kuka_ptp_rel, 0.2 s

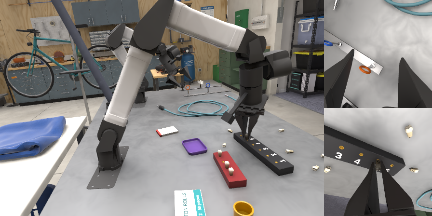R joints 7 28 86 57 79 -47, 458 -248 42, 13 21 -97, -82 57 2, 10. L joints -27 -27 144 39 64 91, 318 302 95, 53 -22 -82, -81 -42 -41, 75. Camera 257 -786 326, -7 94 -32, 100 4 -9

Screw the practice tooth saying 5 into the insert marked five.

R: PTP_REL {A1 -0.07, A2 -1.65, A3 2.70, A4 -4.97, A5 4.18, A6 24.25}
R: GRIP(7.6)
